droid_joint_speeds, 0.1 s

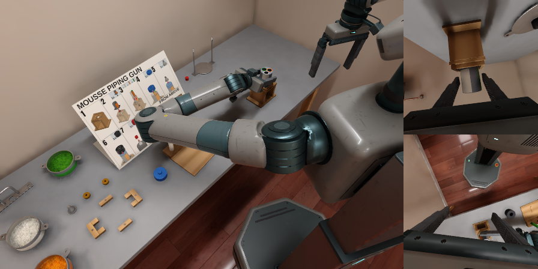R joints 107 31 -71 134 -60 99 -72, 361 -110 298, 0 0 -100, 0 100 0, 128. L joints 65 48 -82 126 38 -27 34, 575 2 131, 43 -82 -38, 88 47 0, 68. Torso joints 691. Base. Camera -221 516 888, 59 -15 -79, -29 -96 -3

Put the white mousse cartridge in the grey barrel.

[-0.01, 0.00, -0.01, 0.01, -0.01, -0.01, 0.01, 0.00, 0.44, 0.08, -0.12, 0.16, 0.26, -0.11, 0.13, 0.47, 0.005, 0.000, 0.000, 0.00]
